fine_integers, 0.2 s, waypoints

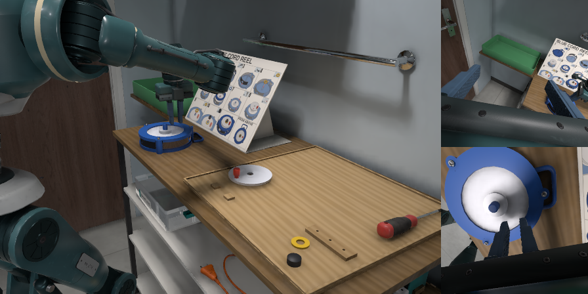R 504 -190 88, 2 0 -100, 69 -72 1, 18. L 450 265 417, 87 -32 -38, -34 -94 -1, 110. Base. Camera -541 -697 459, 88 30 -38, 32 -95 0
50360,-19024,8783,29114,11661,314,1839,45049,26492,41740,24223,-4418,16356,11000,0,0,0

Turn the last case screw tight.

47399,-18173,8765,21618,22625,232,1839,45017,26536,41752,24225,-4418,16356,11000,-3,2,-3
